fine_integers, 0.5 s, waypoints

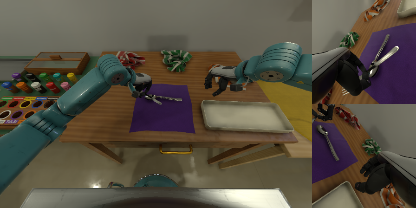R 493 -234 928, 0 0 -100, 94 34 0, 28, tips 15 25 124, 21 68 125, 4 68 125. L 516 53 874, -1 -1 -100, -80 60 0, 0, tips 18 -36 106, 19 -51 108, 7 -44 67. Base. Head 0 55. Camera 165 0 1290, 57 0 -82, 0 -100 0
49308,-23433,92760,-18003,-25724,-56,2777,1472,2547,12429,2094,6809,12505,375,6839,12524,51580,5297,87413,14087,-27982,19,0,1760,-3608,10567,1918,-5146,10757,674,-4433,6655,0,0,0,10,9588

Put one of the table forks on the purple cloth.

49304,-23434,92761,-18001,-25723,-63,2742,1478,2519,12431,2092,6732,12507,372,6846,12520,52680,1169,87075,19728,-24375,-13,0,1840,-3884,10452,1961,-4918,10621,671,-4439,6676,0,4,0,15,9590
